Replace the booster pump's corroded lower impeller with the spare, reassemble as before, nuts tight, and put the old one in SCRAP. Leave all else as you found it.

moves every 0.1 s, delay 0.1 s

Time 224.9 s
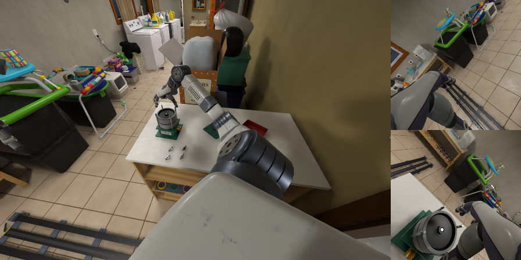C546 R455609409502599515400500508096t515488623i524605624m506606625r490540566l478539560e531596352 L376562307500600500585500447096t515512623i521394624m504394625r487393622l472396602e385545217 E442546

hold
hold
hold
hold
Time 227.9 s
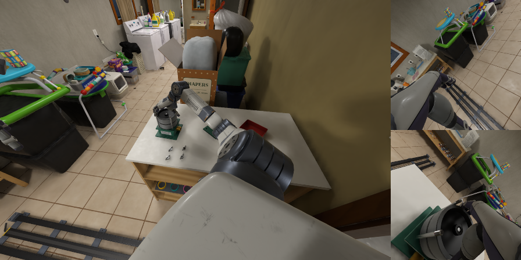C546 R453628409501599516400500507096t515474615i521616618m504617619r488615617l472609599e532603348 L376562307500600500585500447096t515512623i521394624m504394625r487393622l472396602e385545217 E442546

Rt500505503m500496503r500495503l500494504
Rt500504503m500496503r500496503
Rt500504502m500496503r500496502
Rt500499499m500498501r500494501l500496502
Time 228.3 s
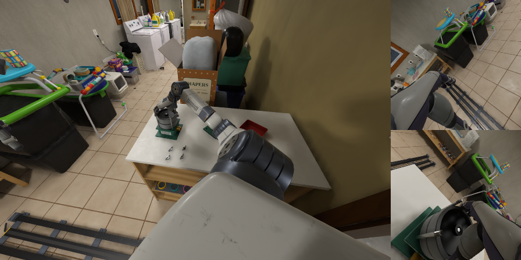C546 R453628409501599516400500507096t515479618i521615619m504611623r488609621l472602604e532603348 L376562307500600500585500447096t515512623i521394624m504394625r487393622l472396602e385545217 E442546

Rt500510503i500493503m500497500r500499500l500503498
Rt500521505i500487504m500494500
Rt500529506i500484505m500491501r500500501l500504498
Ri500484505m500489502r500497501
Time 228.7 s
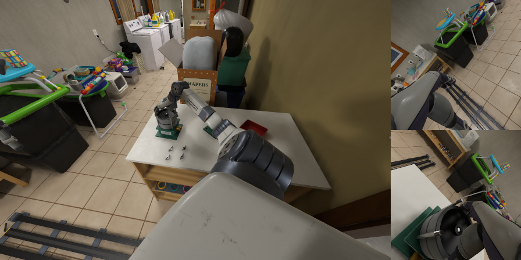C546 R453628409501599516400500507096t515484620i521613620m504611623r488606621l472603603e532603348 L376562307500600500585500447096t515512623i521394624m504394625r487393622l472396602e385545217 E442546

Rt500523504m500487502r500494501
Rr500494501
hold
R500497500r500497501
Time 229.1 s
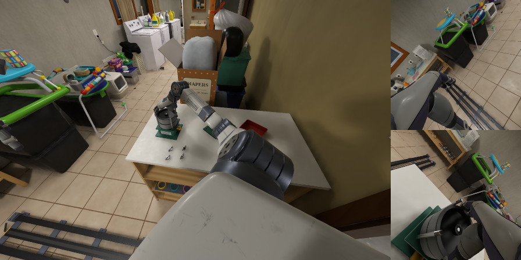C546 R453628409502599516400501507096t515486621i521613619m504611623r487606621l472604602e532603348 L376562307500600500585500447096t515512623i521394624m504394625r487393622l472396602e385545217 E442546

R499490500
R499481501i499483506r501496501
R500474500t497522503r501494502e496494505
R500471499
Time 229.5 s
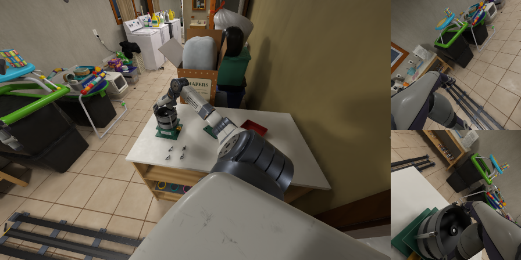C546 R453623409502599516400500507096t517487622i521615619m504612623r487607621l472604602e531601349 L376562307500600500585500447096t515512623i521394624m504394625r487393622l472396602e385545217 E442546

R500471499t496521503i500480506
R500472500
R500474500
R497478496t495521503m501485502
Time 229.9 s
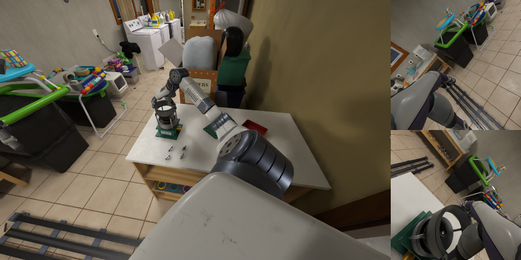C546 R453611409501599516400500507096t517486622i521614619m504612623r487607622l472604602e530598352 L376562307500600500585500447096t515512623i521394624m504394625r487393622l472396602e385545217 E442546

R492484488
R484491477
R476497466
R471501460t496520503
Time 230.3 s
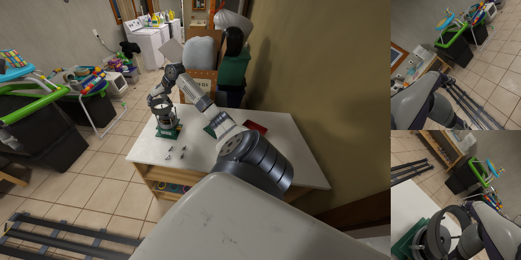C546 R448605402501599516400500507096t516486622i521614619m504612623r488607622l472604602e528596353 L376562307500600500585500447096t515512623i521394624m504394625r487393622l472396602e384545217 E442546

R469506456
R471514459
R476527465
R481539473
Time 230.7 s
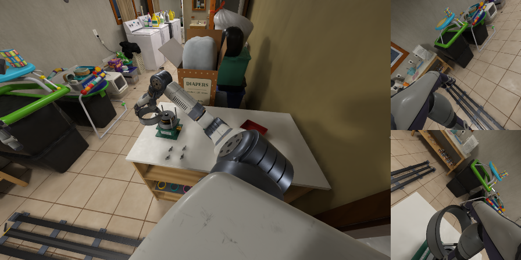C546 R436610385501599516400500507096t515486622i521613619m504612623r488607622l472604602e523602349 L376562307500600500585500447096t515512623i521394624m504394625r487393622l472396602e385545218 E442546

R486546480e500523480
R488550484t495519502m500485502e501523479
R489552484
R490549485
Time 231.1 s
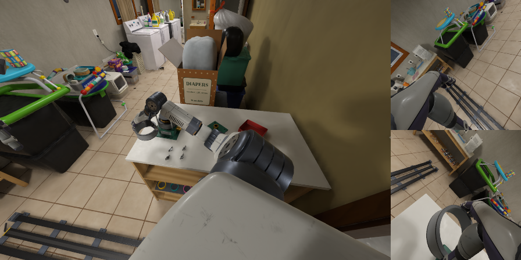C546 R430630376501599516400500507096t515486622i521614619m504612623r488607622l472604602e522611341 L376562307500600500585500447096t515512623i521394624m504394625r487393622l472396602e385545217 E442546

R490549486
R493543490
R496535494t496518502i500481506m500484502r501492502
R499524499
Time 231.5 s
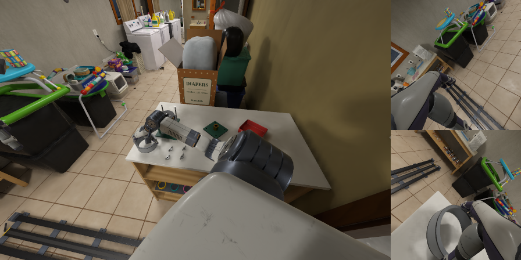C546 R426650371501599516400500507096t515486622i521614619m504612623r488607622l472604602e523618334 L376562307500600500585500447096t515512623i521394624m504394625r487393622l472396602e385545217 E442546

R501518499
R501511500
hold
Rt496517502i499480506
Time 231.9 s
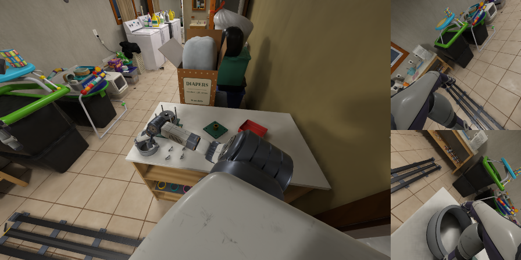C546 R426656371501599516400500507096t515486622i521614619m504612623r488607622l472604602e523620332 L376562307500600500585500447096t515512623i521394624m504394625r487393622l472396602e384545217 E442546

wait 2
R500502500t498508502i500490504m500492502r501496501
Rt499500500i500500501m500500501r500500501
Rt500498499i500502499m500502499r500502499l500502499
R500502501t500497498i500503498m500504497r500504497l500504497
Rt501493496i500509492m500506493r500511492l500513490
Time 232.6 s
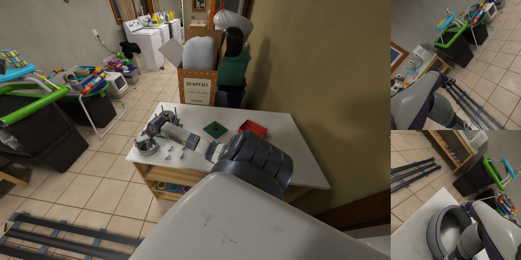C546 R426656371502599516400501507096t514483621i521617618m504614623r488609622l472605602e523620332 L376562307500600500585500447096t515512623i521394624m504394625r487393622l472396602e385545218 E442546

R500499500t502484489i500512489m500511491r500514490l499516487
R500492500t500487492i500508493m500509493r500510493
R500483500t498493495i499500500r500507495
R500475500t499498498i500497503r500504497
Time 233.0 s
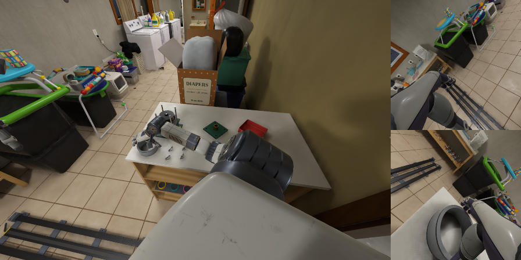C546 R426656371501599516400500507096t516470613i521628608m504624614r488622612l471619591e523620332 L376562307500600500585500447096t515512623i521394624m504394625r487393622l472396602e385545217 E442546

R500473500
R500482500
hold
hold
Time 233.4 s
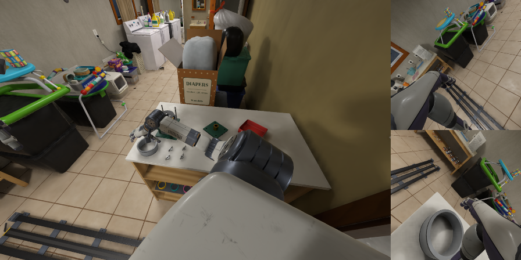C546 R426646371501599516400500507096t515468611i521625611m504626613r488626609l471620589e523618334 L376562307500600500585500447096t515512623i521394624m504394625r487393622l472396602e385545217 E442546

hold
R500500500i500499501
Rt500504504i501495505m500497502r500491504l499500500
Rt502510508i502491508m501491507r499459507l501481513
Rt501515510i502487509m502485510r501423483l505443513
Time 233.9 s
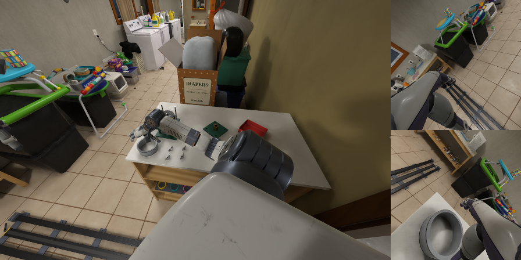C546 R426646371501599516400500507096t515469612i521623613m504625613r488624610l471620590e523617334 L376562307500600500585500447096t515512623i521394624m504394625r487393622l472396602e385545217 E442546

Rt502515507i501485508m502484509r502431459l508424484
Rt501510504r502463454l506446457
Rt499505502m500495503r501491477l502480462
Rm500499501l500498482
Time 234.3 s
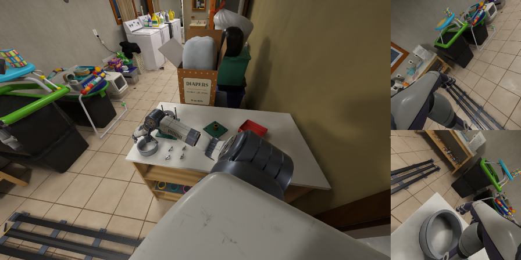C546 R426646371501599516400500507096t517486622i523607624m506608624r489541576l478541579e523617334 L376562307500600500585500447096t515512623i521394624m504394625r487393622l472396602e385545217 E442546

Rr501500498l501500495
Rl501500498
R502493503t500512501i500484501m500488500r500500496l501500498
R506480509499501500500l500500499
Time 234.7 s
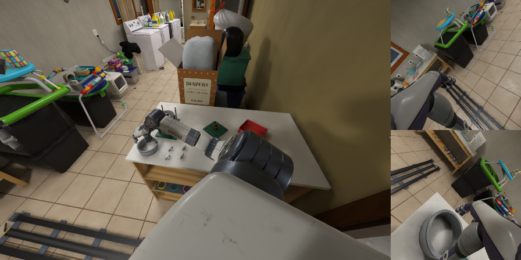C546 R426646371501599516400500507096t515488623i523605624m506606625r490540569l479539561e523617334 L376562307500600500585500447096t515512623i521394624m504394625r487393622l472396602e385545217 E442546

R510468516498502501500t500513500i500487500m500488500e500490511
R514463521497502501500t500511500i501488500m500488500e501487513
R517461524497502500500t500513500i501487500m500488500e502484516
R518460526497503500500t500514500i500489500m500488500
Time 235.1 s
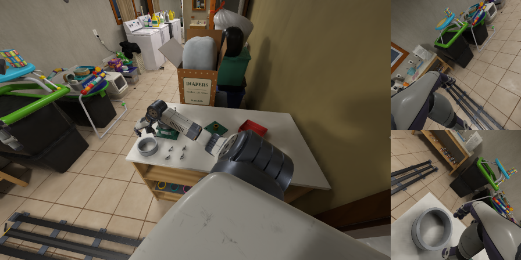C546 R430634377501599513400499509069t515504624i524586625m506590625r490540566l479539560e523614339 L376562307500600500585500447096t515512623i521394624m504394625r487393622l472396602e385545217 E442546

R518460526497503500500i500495500m500490500
R517461526497503500500t500503500m500495500
R516465524497503500500t500498500m500499500
R515472522498503500500t500505499i499496499m500497499r500500499l500500499
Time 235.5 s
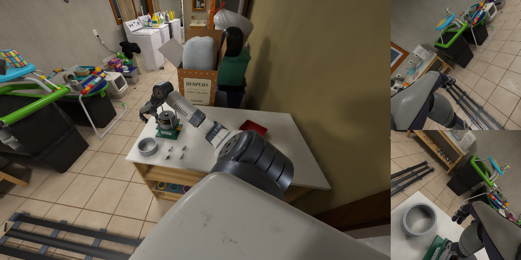C546 R437618388501600509401500514044t515517624i524576625m506577625r490540566l479539560e524606346 L376562307500600500585500447096t515512623i521394624m504394625r487393622l472396602e384545217 E442546

R513482520498502500500t500502500i500499500m500498500r500501500l501500500
R512492519498502500500t500507499i500497499m500496499r500500499l501500499
R515498523498503501500t500499500i500502500m500500501r500500501l500500501
R520500529497503501500
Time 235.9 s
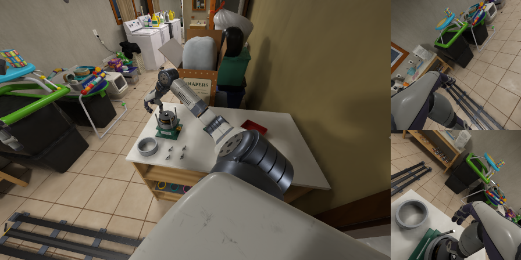C546 R443609396501600505401500517039t515520624i524573625m506575625r490540566l479539559e524600351 L376562307500600500585500447096t515512623i521394624m504394625r487393622l472396602e385545217 E442546

R521501531497503500500i500502501
R518501527497503500500
R512502517498502500500
R505501507
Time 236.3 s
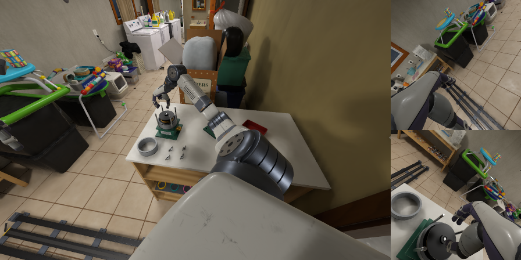C546 R451609408500600501402500521042t515518624i524575625m506575626r490540567l478539560e526596353 L376562307500600500585500447096t515512623i521394624m504394625r487393622l472396602e384545217 E442546

hold
hold
hold
R500513500t500504501i500495500m500494500
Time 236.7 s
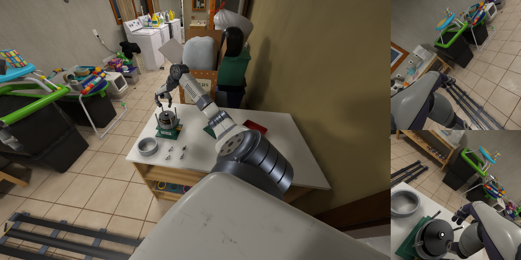C546 R453610410500600500402500522042t515518624i524575626m506575626r490540567l478539560e527595353 L376562307500600500585500447096t515512623i521394624m504394625r487393622l472396602e385545217 E442546

R499526500
R499529500t500505500i500494500m500494499
R500525500t500505500i500494500m500494500
R500520500t500505500i500494500m500494500
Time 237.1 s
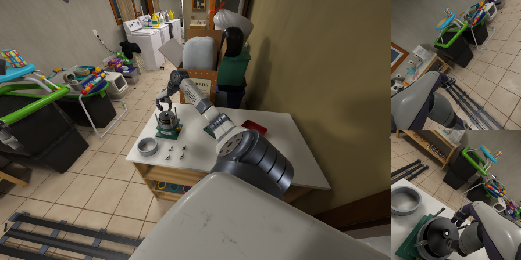C546 R453618410500600500402500522032t515522625i524570626m506569626r490540567l478539560e527599351 L376562307500600500585500447096t515512623i521394624m504394625r487393622l472396602e384545217 E442546

R500515500t500504500i500494500m500495500
R500508500t499505500i500494500m500494500
Rt499505500i500494500m500494500
R500500500t500503500i500498500m500494500
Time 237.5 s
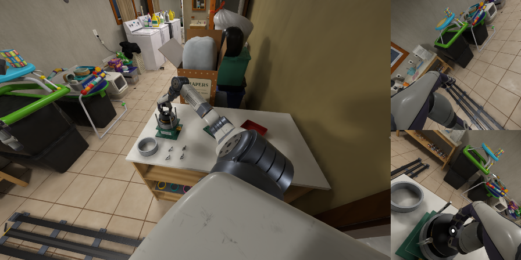C546 R453624410500600500402500522020t515527625i524562626m506562626r490540567l478539560e528601350 L376562307500600500585500447096t515512623i521394624m504394625r487393622l472396602e384545217 E442546

Rt501506499i499497499m500498499r500500499l501500499
Rt502514496i499493498m500495497r500500497l501500498
Rt502522492i498490496m499492495l501500497
Rt502523492i498489496m499490495r500500497
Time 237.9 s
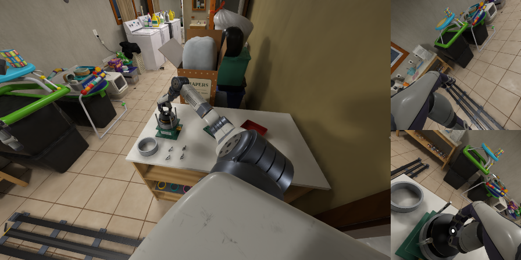C546 R453624410500600500402500522017t515529625i524561626m506560626r490540565l479539559e528601350 L376562307500600500585500447096t515512623i521394624m504394625r487393622l472396602e385545217 E442546

Ri498487495m499489495r500500497l501500497
Rr500500497
Rr500500497l500500498
R500499500r500500497l500500498
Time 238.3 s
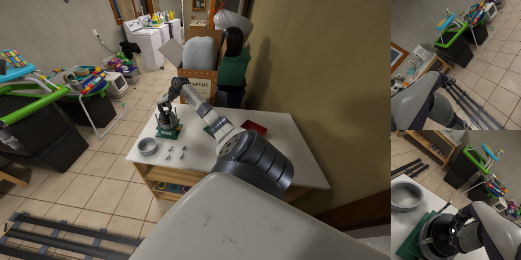C546 R453624410500600500402500522014t515530624i524561626m505559625r490540562l479539555e528601350 L376562307500600500585500447096t515512623i521394624m504394625r487393622l472396602e385545217 E442546

R500493500
R500485500m500491496r500501497l500501498
R500477499
R500472499
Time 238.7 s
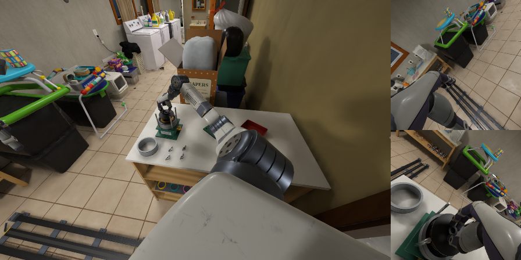C546 R453621410500600500402500522014t515530624i524561625m505559625r490540559l479540553e528600350 L376562307500600500585500447096t515512623i521394624m504394625r487393622l472396602e385545217 E442546

R501472500r500501499l500501499
R503476502500501500500
R512485505500503500500
R524492509500505500500t502522492r499501499l500501499
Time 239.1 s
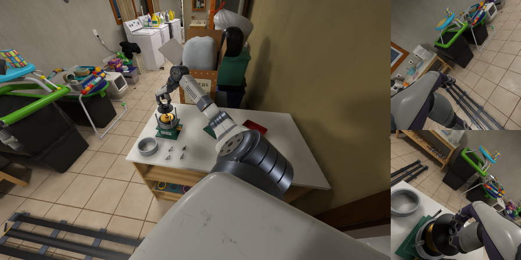C546 R453610410500600500403500523014t515530624i524561626m506559625r490541557l478541552e527596353 L376562307500600500585500447096t515512623i521394624m504394625r487393622l472396602e385545217 E442546

R537497514500508500500e521501498
R545500517500510500500
R548506519500510500500
R546514518500510500500
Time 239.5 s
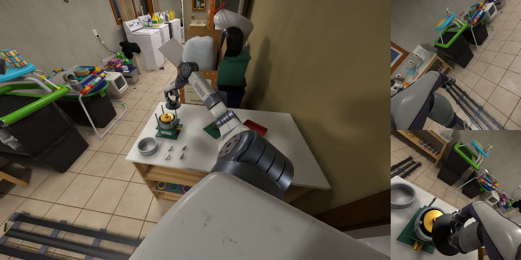C546 R467608415500600500406500533014t515530624i524561626m506559625r490542556l478542551e536595352 L376562307500600500585500447096t515512623i521394624m504394625r487393622l472396602e385545217 E442546

R539527515500508500500
R531537512500506500500
R526545510500505500500
R522547509500504499500
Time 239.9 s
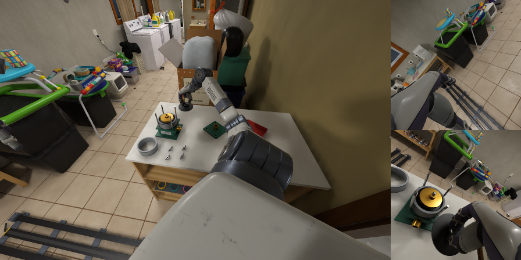C546 R484618422499600500410499544014t515530624i524561626m506559625r490542556l478542551e545599348 L376562307500600500585500447096t515512623i521394624m504394625r487393622l472396602e384545217 E442546

R521549509500504499500
R520548509500505500500
R519547507500505500500
R516546506
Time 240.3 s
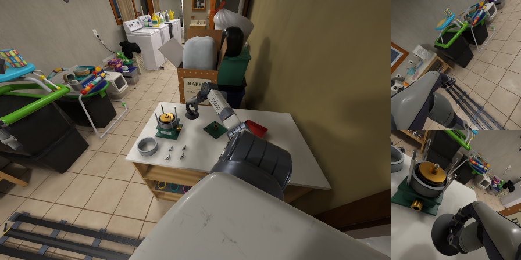C546 R494639426500600500413500550014t515530624i524561626m506559625r490542556l478542551e547604343 L376562307500600500585500447096t515512623i521394624m504394625r487393622l472396602e385545217 E442546

R510537504501502500500
R503527502
R500520500
R500513499
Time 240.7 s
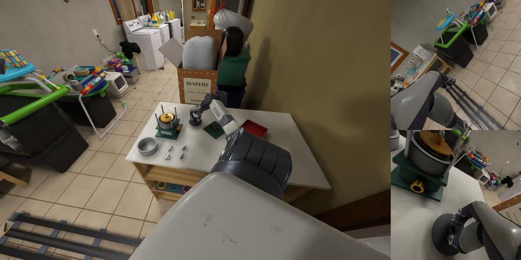C546 R498655427499600500415499553014t515530624i524561626m506559625r490542556l478542551e545608340 L376562307500600500585500447096t515512623i521394624m504394625r487393622l472396602e384545217 E442546

R500507499
hold
hold
hold
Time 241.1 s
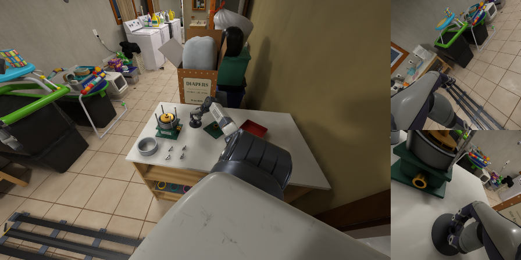C546 R498659427500600500415499553014t515530624i524561626m506559625r490542556l478542551e545609339 L376562307500600500585500447096t515512623i521394624m504394625r487393622l472396602e385545217 E442546

R500500500t500511497i499493498m500495498
R500501500t501500500i500499500m500499500
Rt500498500i500502500m500502500
Rt500497500i500504500m500504500
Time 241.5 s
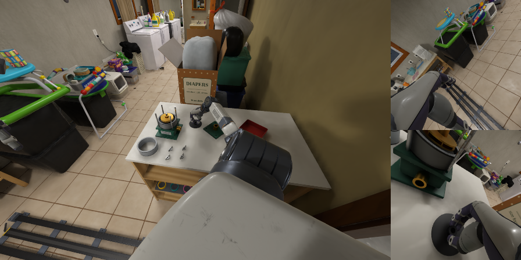C546 R498659427500600500415499553016t515529624i525561626m506559625r490542556l478542551e545609339 L376562307500600500585500447096t515512623i521394624m504394625r487393622l472396602e385545217 E442546

Rt500491500i500512500m500513500r500499502l500499501
R500499500t500486500i499514500m500515500r500499506l501497503
R500490500t500487500i499509500m500510500r500500505l500499504
R499478500t500496500r500500503l501499503
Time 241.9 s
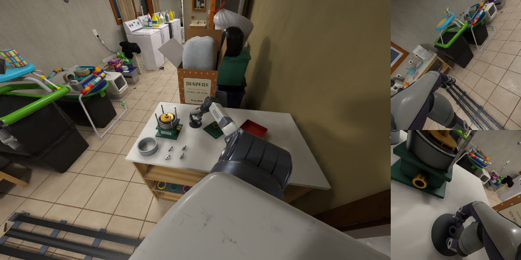C546 R498659427500600500415500553037t515520625i524572626m506571625r490541558l478540552e545609339 L376562307500600500585500447096t515512623i521394624m504394625r487393622l472396602e385545217 E442546

R494465498500498500500t500502500r500500502l501499505
R487456495500497500500t500504500r500500502
R482452493500496500500r500500502l500500504
R479453491499496500500r500500502l500500502
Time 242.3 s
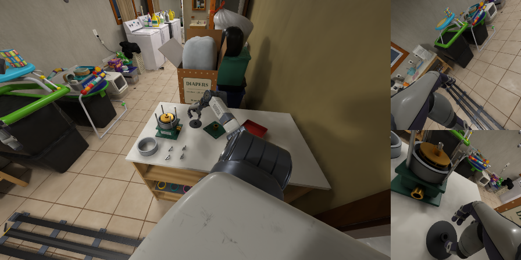C546 R496645426500600501414499551043t515517624i524575626m506575625r490541563l479539558e547606341 L376562307500600500585500447096t515512623i521394624m504394625r487393622l472396602e384545217 E442546

R477454491499496500500r500500502
R477454491500495500500
R476455491500495500500r500499501
R473457490500495500500
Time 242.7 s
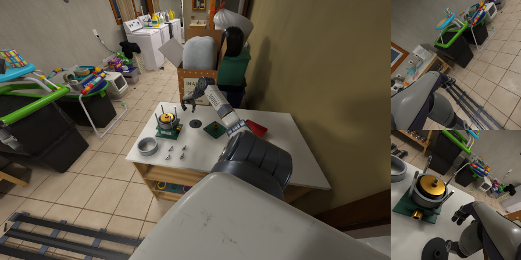C546 R486625423500600500411500546042t515518624i524575626m506575625r490541565l478539560e546601346 L376562307500600500585500447096t515512623i521394624m504394625r487393622l472396602e385545217 E442546

R466465487499493500500e480489513
R459475484499491500500
R454488482500490500500
R453496482500490500500
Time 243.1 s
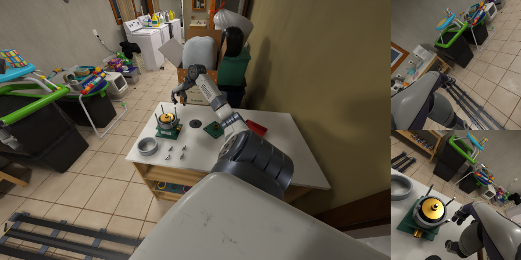C546 R472610417500600500407500536042t515518624i524575626m506575625r490540566l479539560e538596352 L376562307500600500585500447096t515512623i521394624m504394625r487393622l472396602e384545218 E442546

R458500484500491501500
R467500487500493501500
R481501493
R494500498500499500500
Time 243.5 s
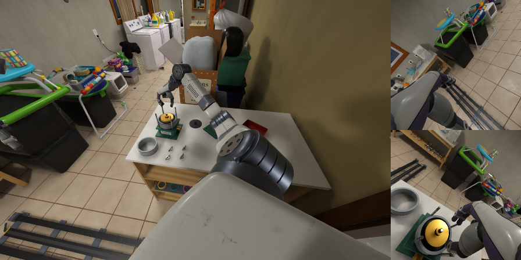C546 R454609410500600500403500524042t515518624i524575626m506575625r490540566l479539560e528596353 L376562307500600500585500447096t515512623i521394624m504394625r487393622l472396602e385545217 E442546

hold
hold
R500516500t500505500i500494500m501495500
R500532500
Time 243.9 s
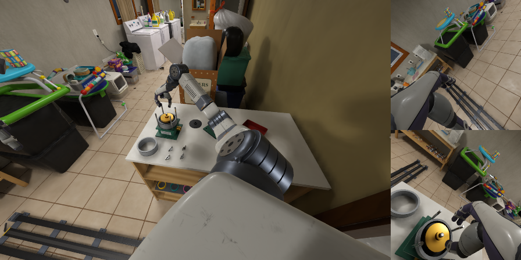C546 R453609410500600500403500523042t515518624i524575626m506575625r490540566l479539560e526596353 L376562307500600500585500447096t515512623i521394624m504394625r487393622l472396602e384545217 E442546

R500539500t500505500i500494500m500495500
R501534501t500504500i500493500m500495500
R501527500t499504500i500493500m500495500
R500519500500499501500t499504500i500493500m500495500
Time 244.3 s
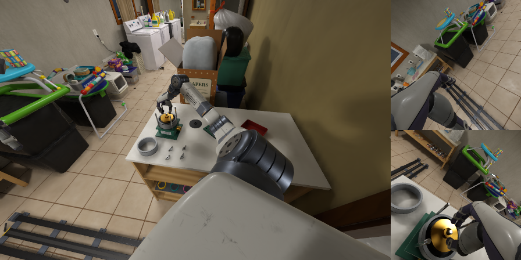C546 R453623410500600500403500523029t516524625i524567626m506568625r490540566l479539560e528601350 L376562307500600500585500447096t515512623i521394624m504394625r487393622l472396602e385545217 E442546

R500509500t500505500i500493500m500494500
R500503500500500500500t500505500i500497500m500495500
Rt500502500i500499499m500494500
Rt500500499m500497500
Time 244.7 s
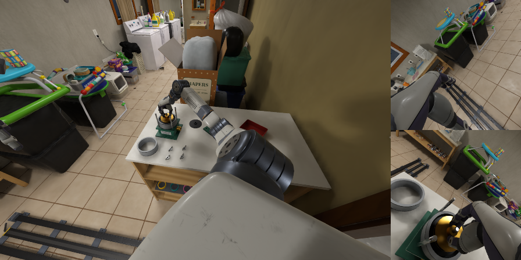C546 R453628410499600500403499522018t515528625i524561627m506562626r490540566l479539560e528603349 L376562307500600500585500447096t515512623i521394624m504394625r487393622l472396602e385545218 E442546

Rt501513496i499490497m499495497r500500499l500500499
Rt502524492i497485495m499490494r500500497l501500497
hold
Rt503522493r500500497l501501497
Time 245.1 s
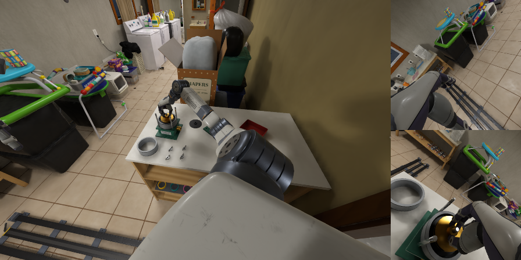C546 R453628410500600500403500522015t514530624i524560626m506559625r490540564l479539558e528602348 L376562307500600500585500447096t515512623i521394624m504394625r487393622l472396602e385545217 E442546

Rt504522493r500500497l501501497
Ri498486496
Rr500501497l500500498
hold
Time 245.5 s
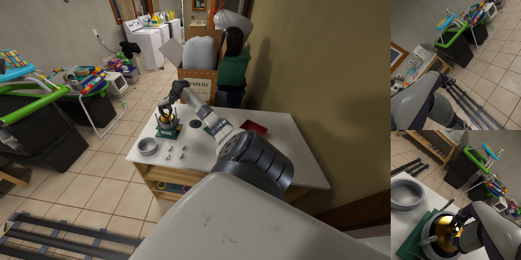C546 R453628410500600500403500522015t514530624i524560626m506559625r490540560l479540555e528603348 L376562307500600500585500447096t515512623i521394624m504394625r487393622l472396602e385545217 E442546

R500499500r500501497l500500498
R500493500
R500485500
R500479500t504525491i497484494m500490496r500501499l500501499
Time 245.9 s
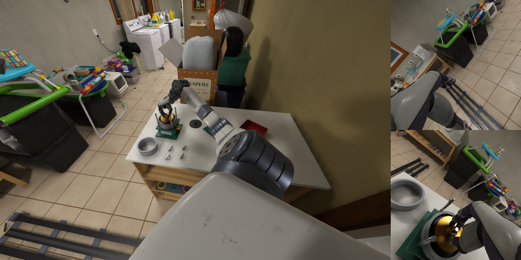C546 R453627410500600500403500522015t515530624i524560627m506559625r490541557l479540552e528602348 L376562307500600500585500447096t515512623i521394624m504394625r487393622l472396602e385545217 E442546

R501476499t504528489i497482493m500488495
R501472498t504530488i496481492m499487494r500501499l500501499
R500470499r499501499l500501499
R500466499i495481492
